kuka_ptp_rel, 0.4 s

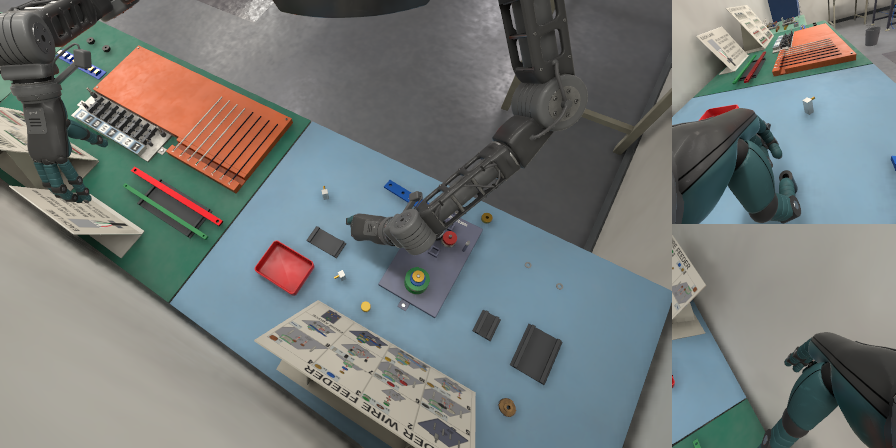R joints -30 59 47 129 66 -80 14, 405 -467 411, 0 0 -100, 100 0 0, 96, tips 15 -12 123, 21 106 124, 4 106 125, -13 107 122. L joints 36 28 -73 80 89 -62 -57, 356 35 50, -31 4 -95, 13 99 0, 16, tips 17 -25 107, 17 -69 107, 6 -44 74, -10 -40 66. Torso joints 526. Base. Camera 751 64 974, -40 -12 -91, -6 99 -10

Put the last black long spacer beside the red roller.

R: PTP_REL {A1 0.01, A2 0.01, A3 0.05, A4 -0.06, A5 0.03, A6 -0.03, A7 -0.07}
L: PTP_REL {A1 0.08, A2 -1.15, A3 -0.21, A4 -1.49, A5 -0.10, A6 -0.30, A7 -0.97}
L: GRIP(16.6)
